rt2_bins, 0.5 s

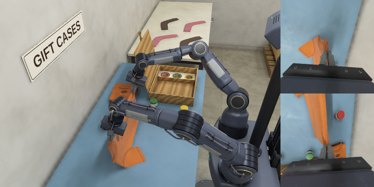R 654 -198 234, 29 0 -96, 96 0 29, 4. L 656 187 234, 29 0 -96, 96 -1 29, 4. Base. Camera 280 912 1113, 22 -76 -61, -97 -25 -5

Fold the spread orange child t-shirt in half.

0 149 128 166 128 107 128 253 149 128 166 128 107 128 253 128 128 128
